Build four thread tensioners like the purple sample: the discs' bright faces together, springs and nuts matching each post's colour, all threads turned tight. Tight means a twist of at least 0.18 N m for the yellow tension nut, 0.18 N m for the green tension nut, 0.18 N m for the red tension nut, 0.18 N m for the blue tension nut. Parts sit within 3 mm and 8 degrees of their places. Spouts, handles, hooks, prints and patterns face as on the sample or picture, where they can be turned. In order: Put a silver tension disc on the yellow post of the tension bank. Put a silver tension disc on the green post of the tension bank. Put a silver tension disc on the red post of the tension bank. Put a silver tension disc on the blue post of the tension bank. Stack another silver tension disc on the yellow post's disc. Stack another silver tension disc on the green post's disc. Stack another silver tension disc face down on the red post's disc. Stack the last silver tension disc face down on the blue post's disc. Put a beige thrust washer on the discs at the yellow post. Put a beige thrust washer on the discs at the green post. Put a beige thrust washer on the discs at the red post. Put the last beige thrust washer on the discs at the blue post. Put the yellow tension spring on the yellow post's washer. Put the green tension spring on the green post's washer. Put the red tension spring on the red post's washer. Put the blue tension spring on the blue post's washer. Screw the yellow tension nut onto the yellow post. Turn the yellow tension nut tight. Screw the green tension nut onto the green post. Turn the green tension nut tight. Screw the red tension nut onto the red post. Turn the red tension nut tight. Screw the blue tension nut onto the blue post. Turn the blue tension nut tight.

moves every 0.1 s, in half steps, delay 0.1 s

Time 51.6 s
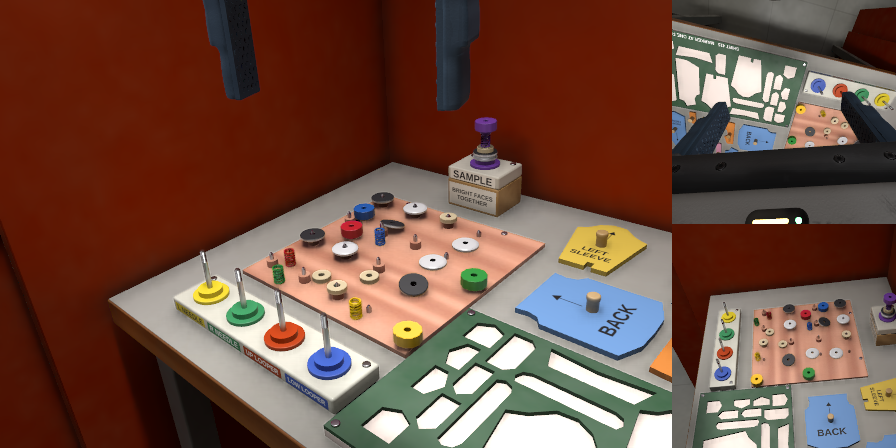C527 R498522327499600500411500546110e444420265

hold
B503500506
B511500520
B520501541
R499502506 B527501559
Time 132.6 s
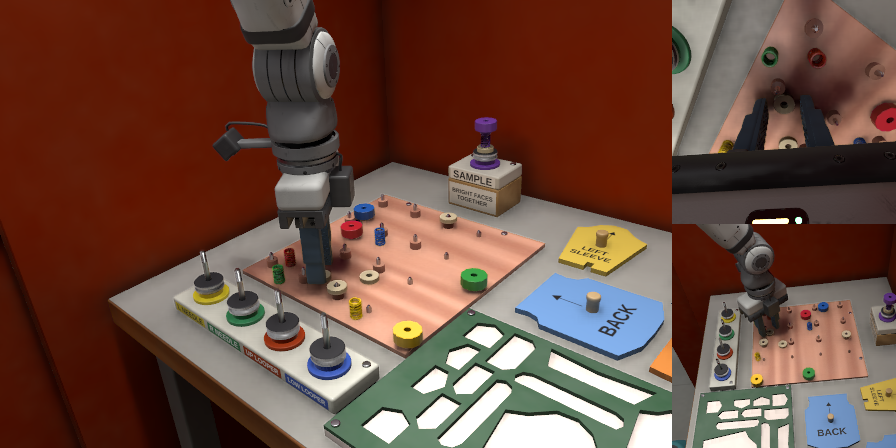C527 R488592399500600499517501599031e470456350

R500502498
R500500500502500500482
hold
R500498500500500500500
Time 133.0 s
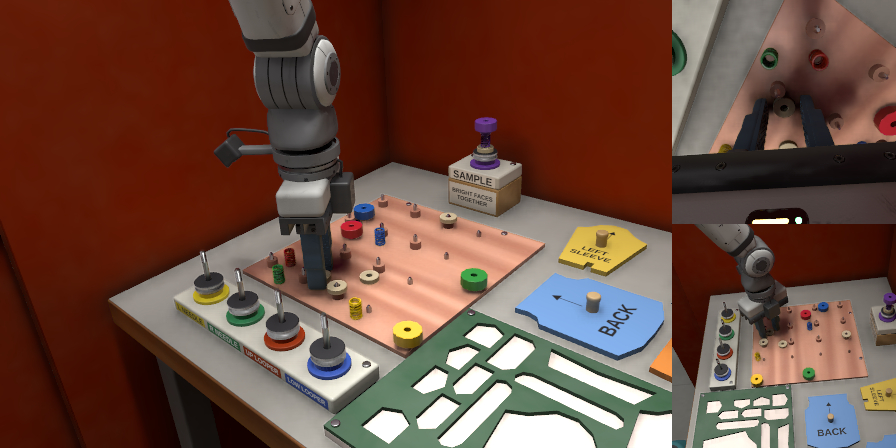C527 R487593399500600500517500599028e470456350

hold
hold
hold
R500498500
R500490500500500500490
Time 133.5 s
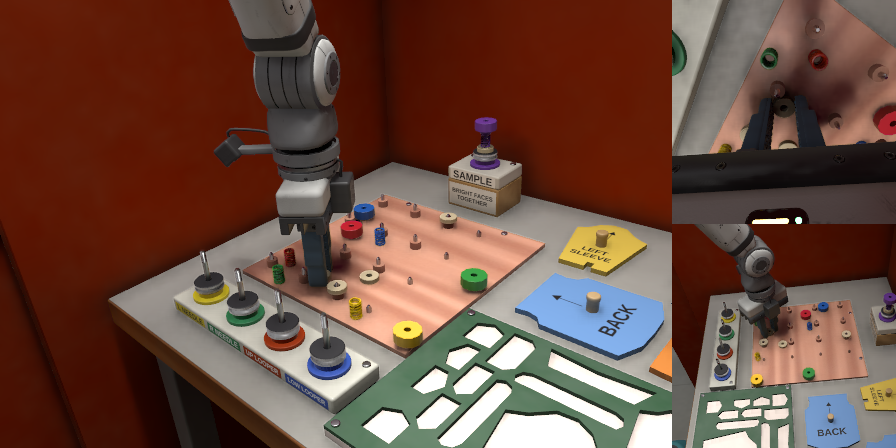C527 R487592399500600500517500599021e470456350

R500480500
R500462498500494500500
R495450497500488500500
R485444495500478500500
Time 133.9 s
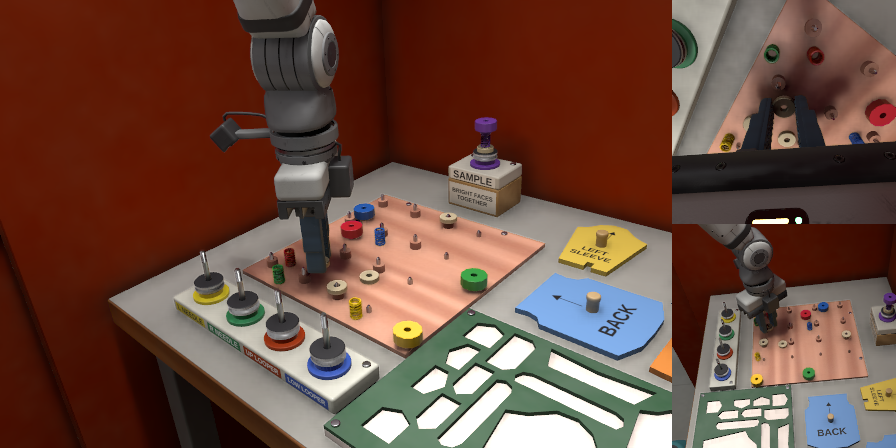C527 R487585399500600500512500599021e468451346

R472448492498470500500
R461456488500466500500
R452466486500466500500
R445476483500466500500
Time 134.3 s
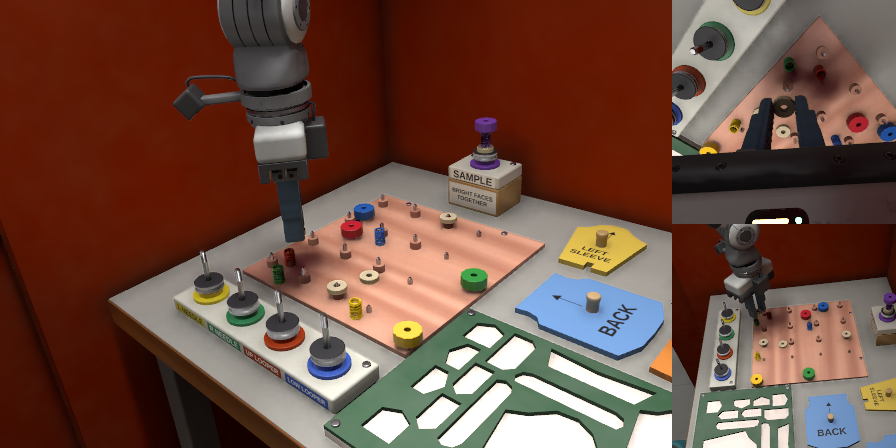C527 R479575396500600500488500599021e462444340

R441484484500466500500
R441488484500466502500
R441490482498466502500
R441494484498466500500
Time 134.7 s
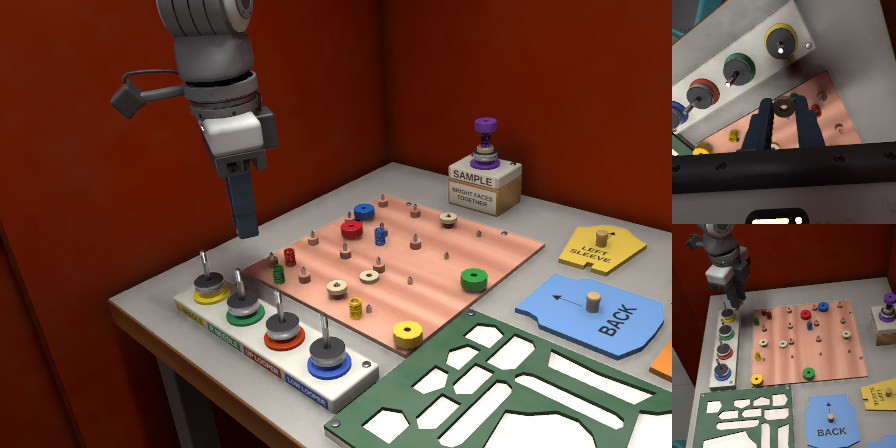C527 R466572393499600500463500593021e455440337

R446498485500468500500
R461506488500476500500
R480512494500486500500
R493510497
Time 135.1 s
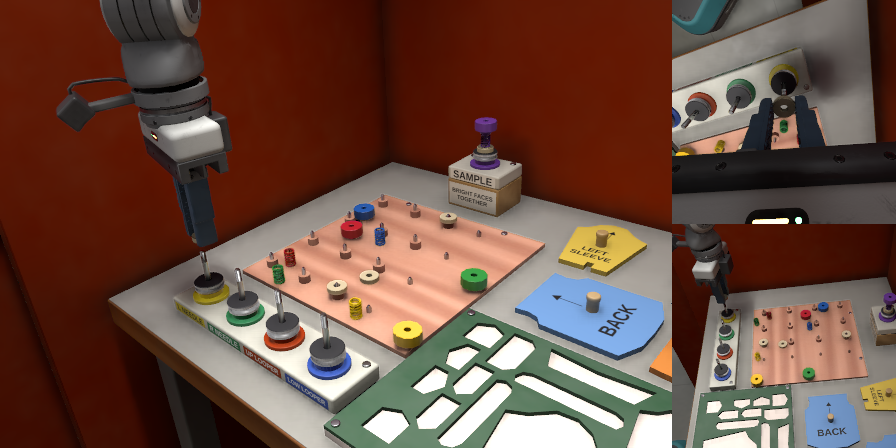C527 R458573390500600500446500584021e451439336

hold
hold
R500500500
hold
R500504500
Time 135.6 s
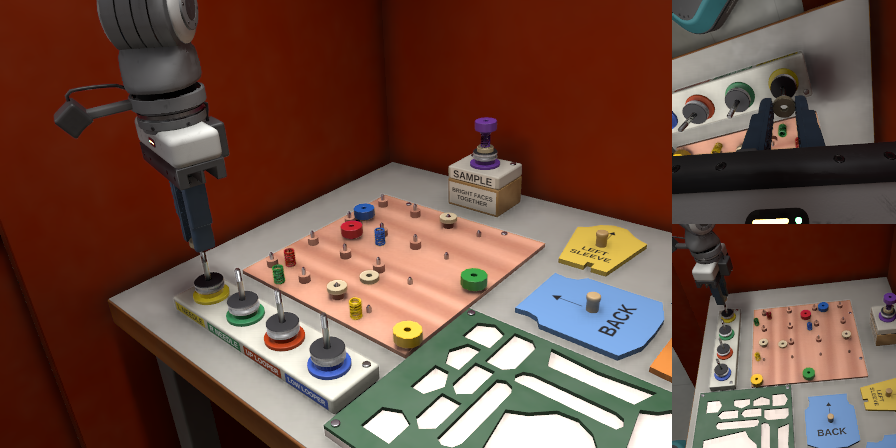C527 R457574390500600500446500584021e451439336

R500508498
R502510498
R502510500
R500512500
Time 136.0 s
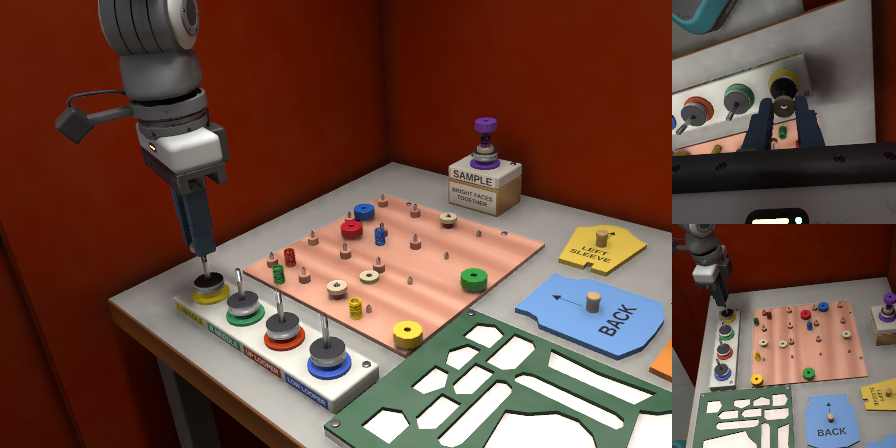C527 R458575390500600500446500584021e451440338

R500512500
R500510500
R500510500
R500510500
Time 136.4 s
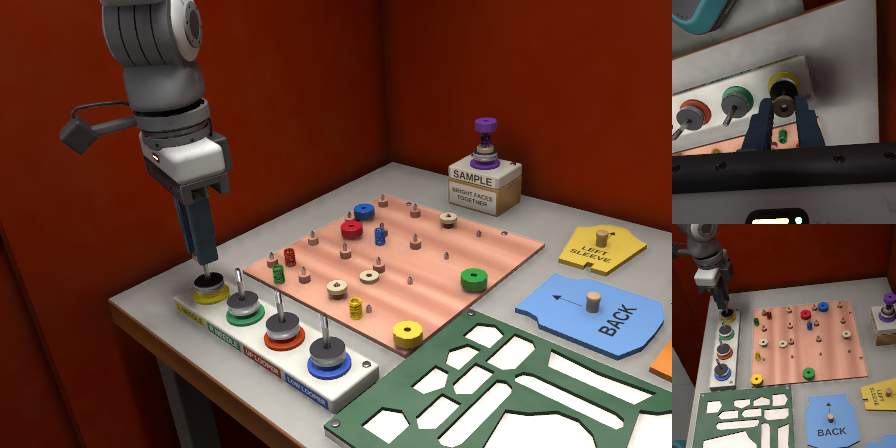C527 R458578390500600500446500584021e451442340

R500510500
R500510498
R500510498
R500510500
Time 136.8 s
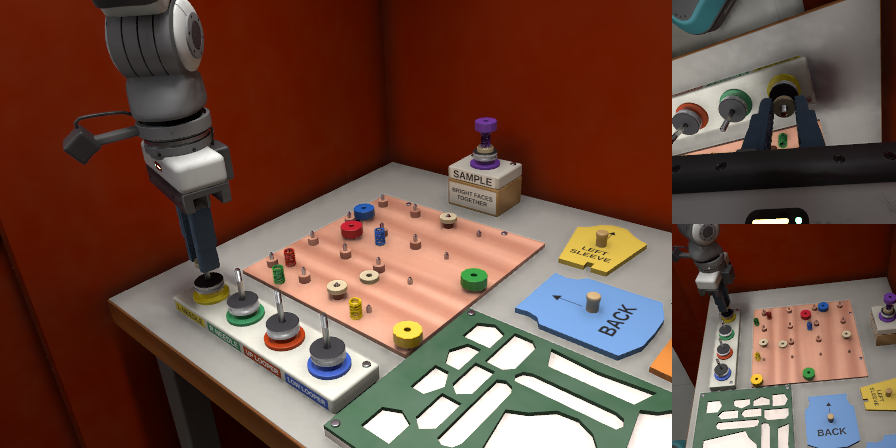C527 R458580390500600500446500584021e451443341

R500510500
R500510500
R500512500
R500512500
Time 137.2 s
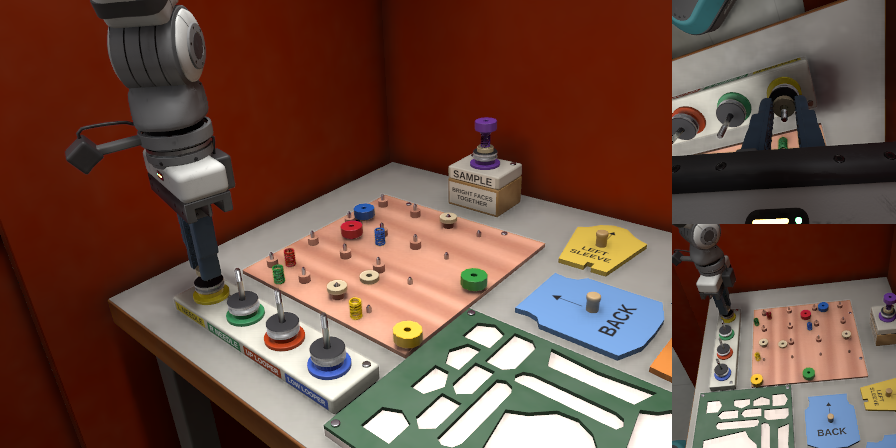C527 R458583390500600500446500584021e452444343

R500510500
hold
hold
hold
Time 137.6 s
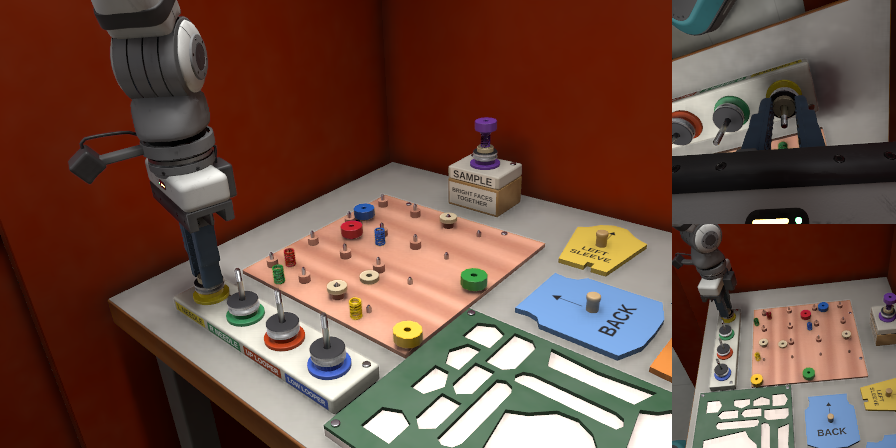C527 R458584390500600500446500584021e452445344

R500500500500500502510
hold
hold
hold
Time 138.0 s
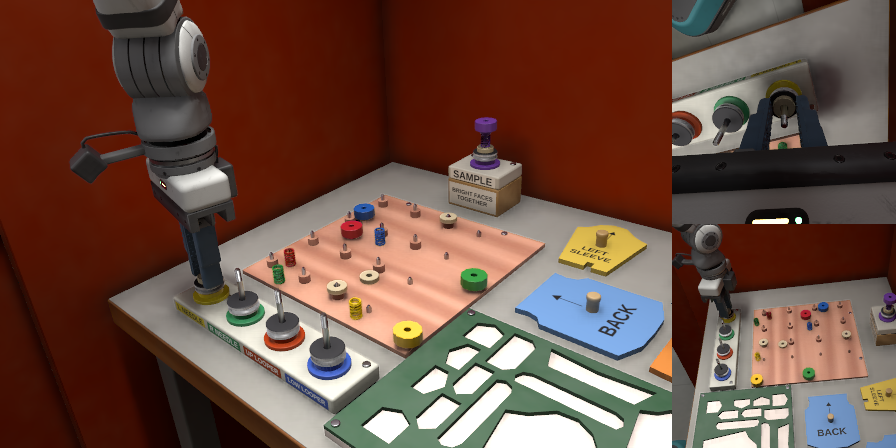C527 R458585390499600500446499584031e452445344

hold
hold
R500494500
R500482498
R508464498500498498500
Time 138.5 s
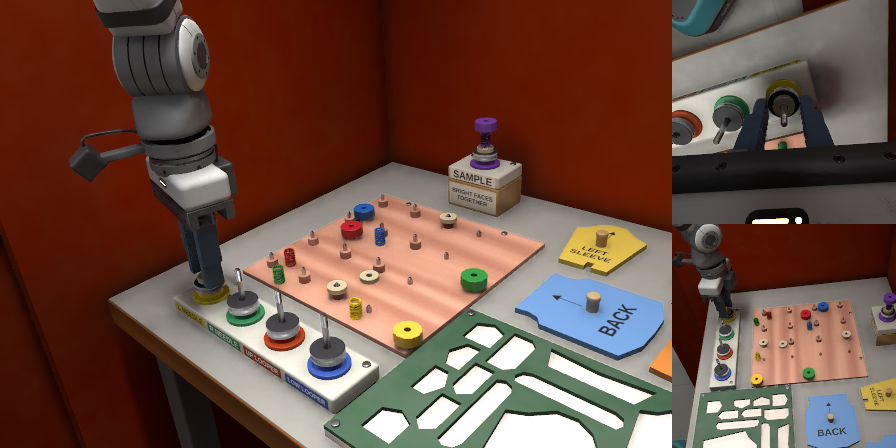C527 R457583390499600500446499584031e452444343

R520446498500496498500
R545452498500492500500
R577482498500488500500
R600508499500486500500
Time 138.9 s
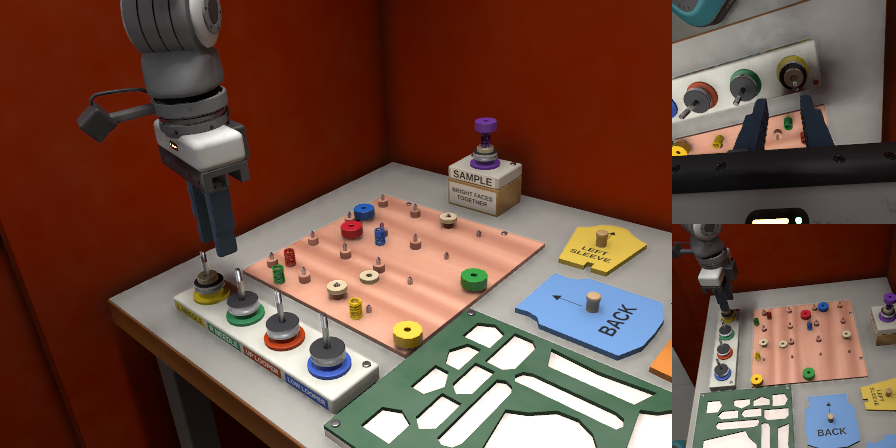C527 R467574389499600500441500581031e456440337

R606520498500484500500
R597526495500484498500
R583534496500486498500
R559536499500490498500
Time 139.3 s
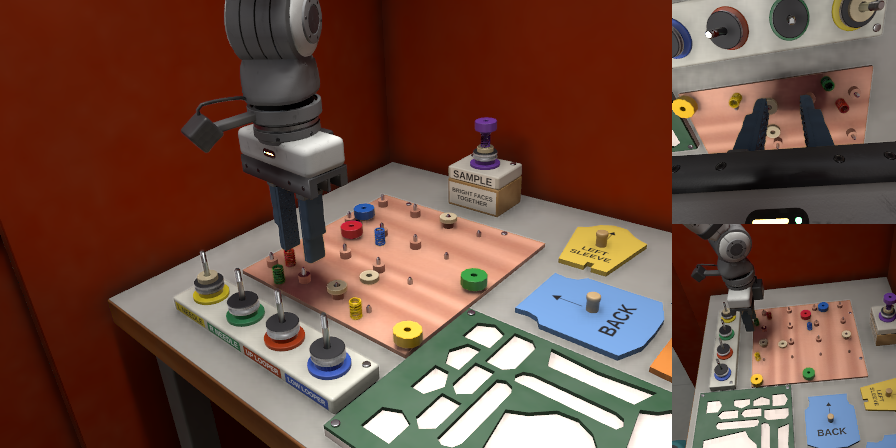C527 R488580389499600500432500573031e469445340

R529532500500494500500
R508522498
hold
hold
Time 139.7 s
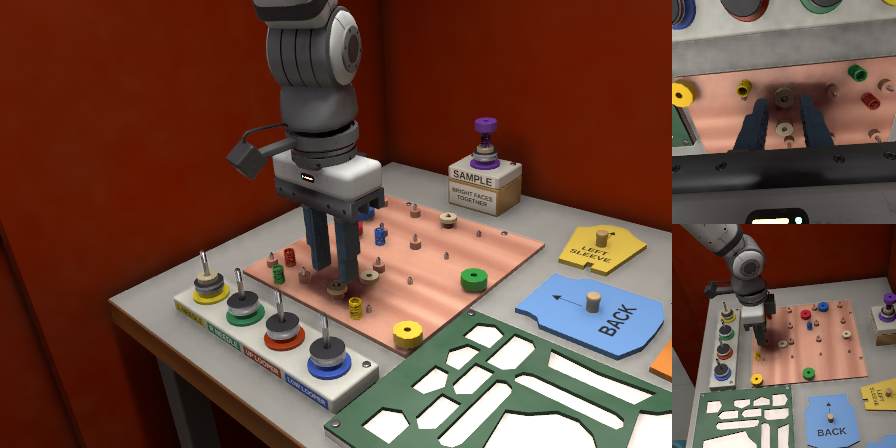C527 R492585389499600500430500572031e472449342

hold
hold
R498504500
R498510500
R500516500
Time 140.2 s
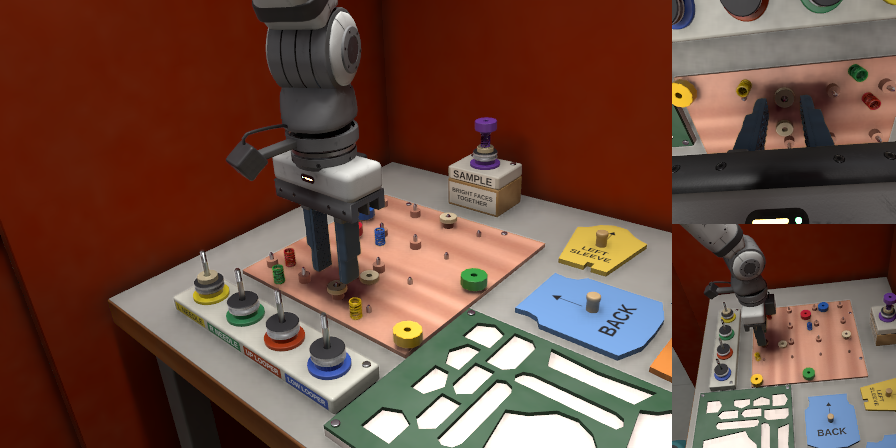C527 R492586389499600500430500572031e472449343

R500520502
R500518500
R500512500
R500506500
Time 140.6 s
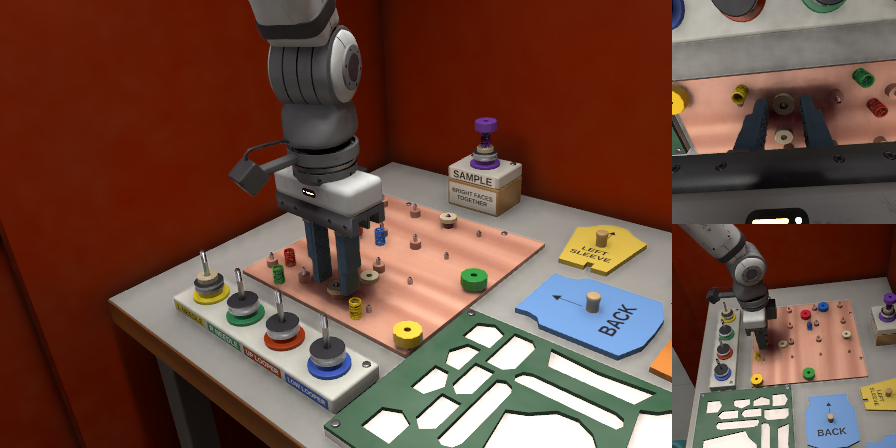C527 R492590389499600499430500572031e473452345

hold
hold
R500498500500500498482
hold
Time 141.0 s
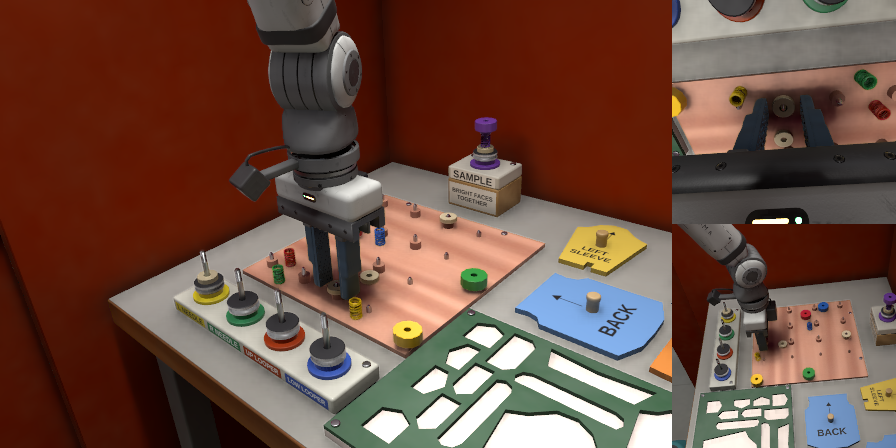C527 R492590389499600500430500572031e473452345

hold
hold
hold
hold
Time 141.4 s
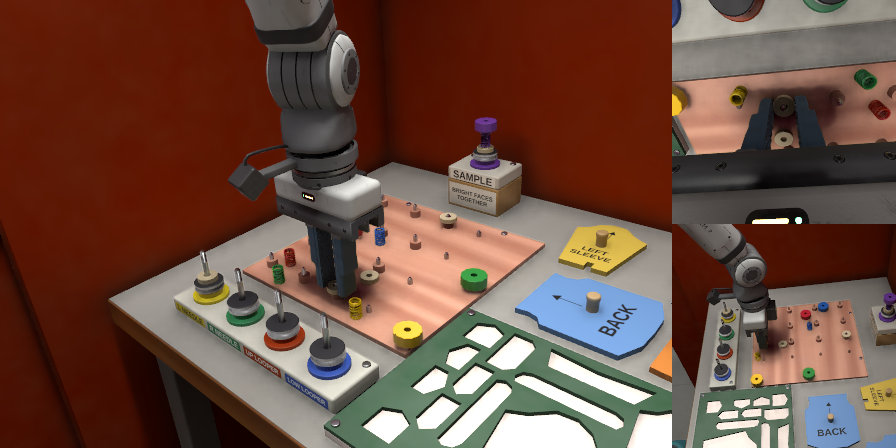C527 R492590389500600499430500572021e473452345

hold
R500492498
R500480498
R498462498
R493450497
R473442489
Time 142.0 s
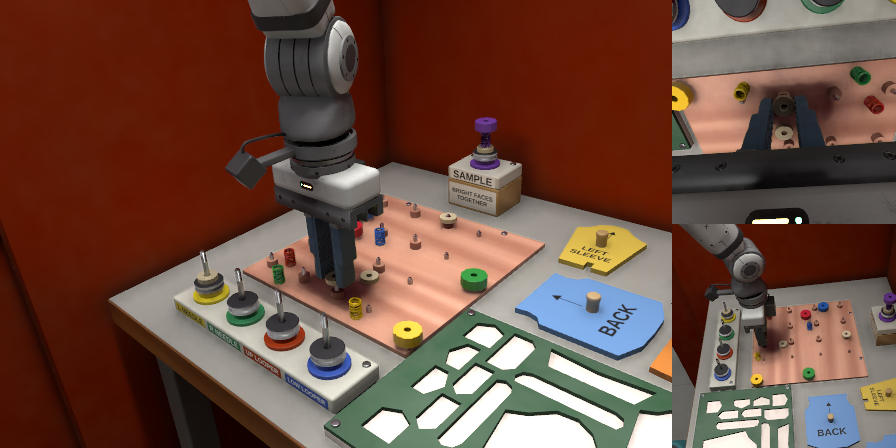C527 R492584389500600500430500572021e471447341

R450442478
R432454470500498502500
R423472467
R428486471
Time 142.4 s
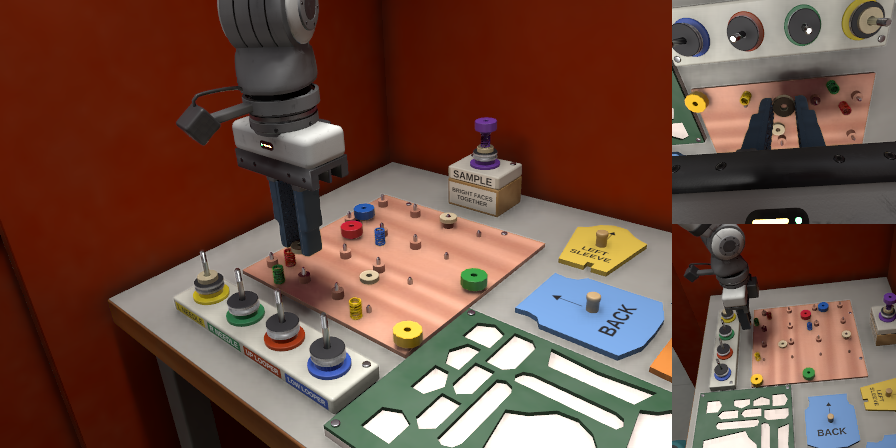C527 R480573384500600500430500571021e461438332

R439496474
R460504484
R480512492
hold
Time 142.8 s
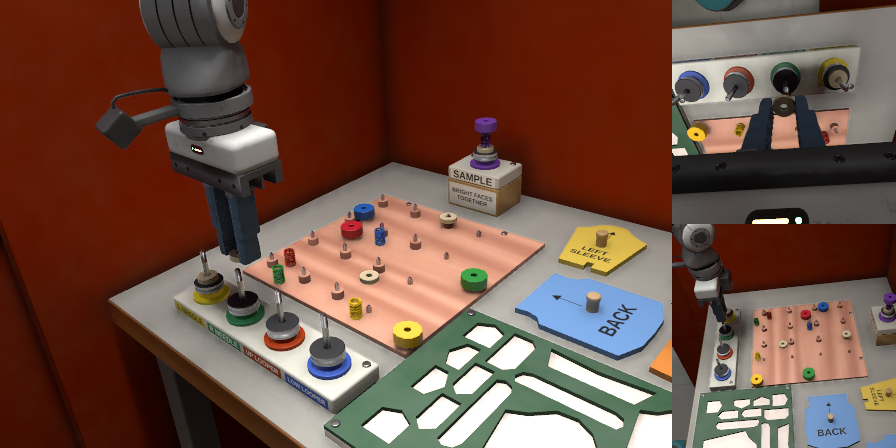C527 R469573379500600500430500571021e457436331

hold
hold
hold
hold
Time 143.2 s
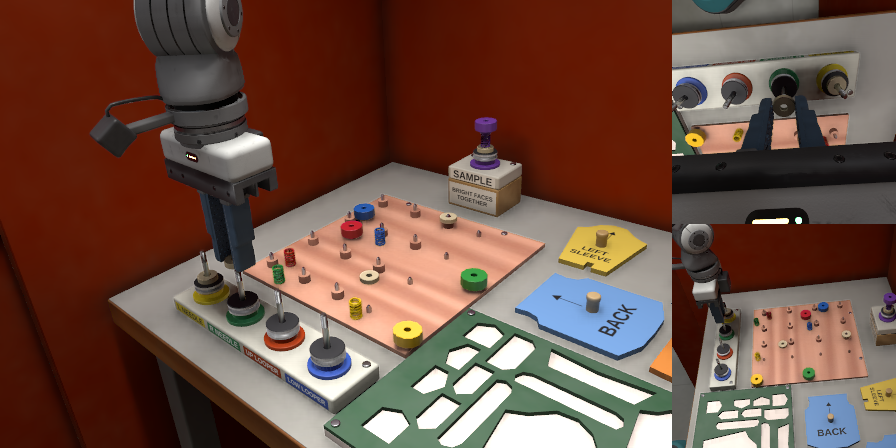C527 R469574379499600500430500571021e457436331

R500502500
R500506500
R500508500
R500510500
R500510500
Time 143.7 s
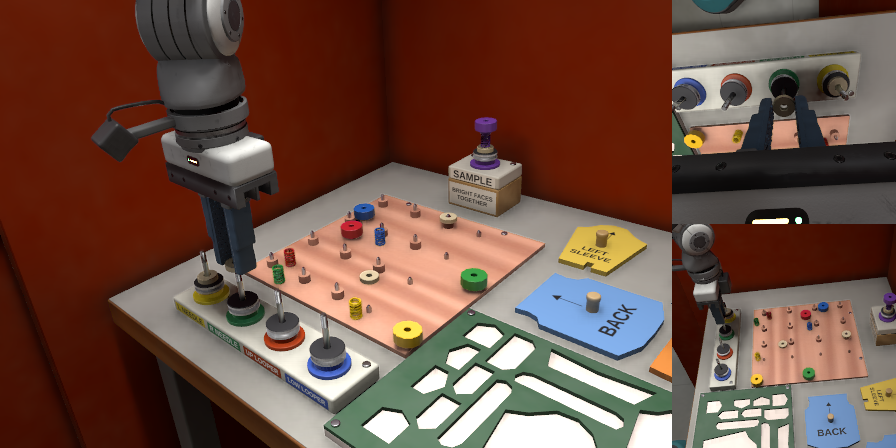C527 R469575379499600500430500571021e457437332

R500510500
R500510500
R500512498
R500512500
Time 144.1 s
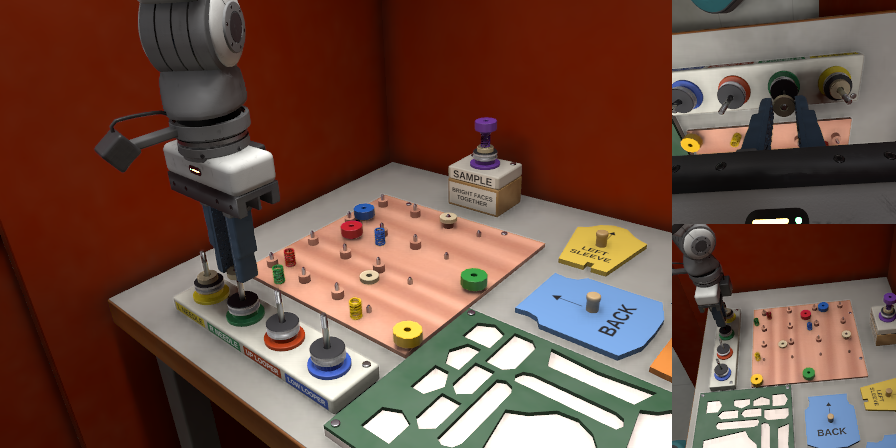C527 R469578379499600500430500571021e458439334

R500510500
R500510500
R500510500
R500510500
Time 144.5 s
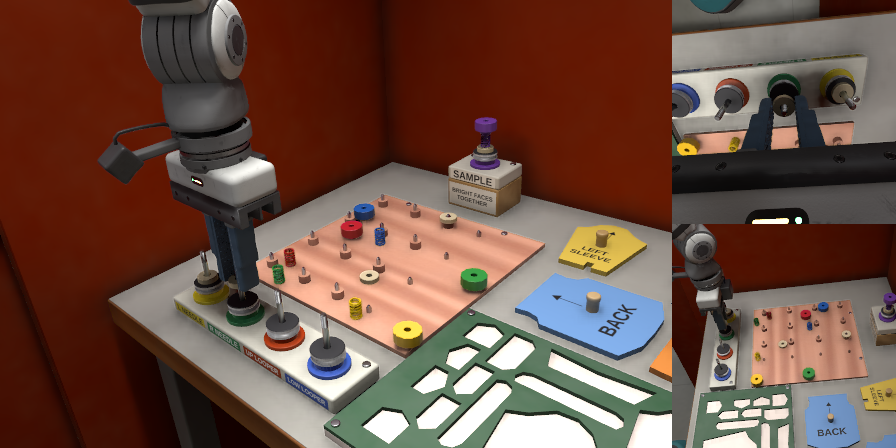C527 R469580379499600500430500571021e458440336

R500510500
R500510500
R500510500
R500510500
